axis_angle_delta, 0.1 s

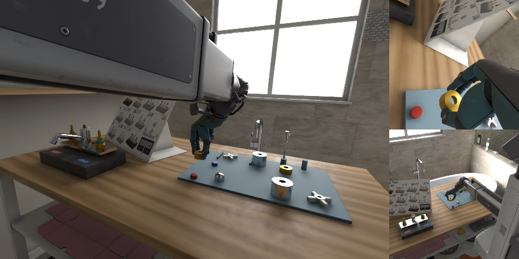R 681 141 74, 0 1 -100, 53 85 0, 31, tips 15 23 122, 24 68 123, 6 70 123, -8 29 71, -16 30 61. Base. Camera 201 -141 273, 83 52 -22, 54 -84 3

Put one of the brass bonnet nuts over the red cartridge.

position: -0.8 2.3 4.5; rotation: -0.02 -0.01 1.00 3.4; gripper: 1.6; thumb: 0.1 1.5 -0.4; index: -0.1 -0.8 -0.1; middle: 0.0 -0.8 -0.3; ring: 0.0 -0.1 -0.4; little: 0.0 0.0 -0.2
base: 0.0 0.0 0.0
